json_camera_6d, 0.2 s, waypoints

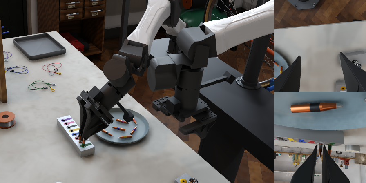R -142 119 1027, -70 70 -13, 59 48 -65, 11. L 144 89 987, -6 83 56, 58 49 -65, 75. Camera 686, 11 -85 -52
{"right": {"position": [-0.142, 0.119, 1.027], "rotation": [0.389, 0.532, 0.752, 0.593, 0.479, -0.647], "gripper": 0.011}, "left": {"position": [0.144, 0.089, 0.987], "rotation": [0.815, -0.281, 0.507, 0.576, 0.489, -0.655], "gripper": 0.075}}

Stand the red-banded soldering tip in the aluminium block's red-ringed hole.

{"right": {"position": [-0.132, 0.111, 1.032], "rotation": [0.383, 0.486, 0.786, 0.621, 0.494, -0.609], "gripper": 0.011}, "left": {"position": [0.144, 0.089, 0.987], "rotation": [0.815, -0.281, 0.507, 0.576, 0.489, -0.655], "gripper": 0.075}}
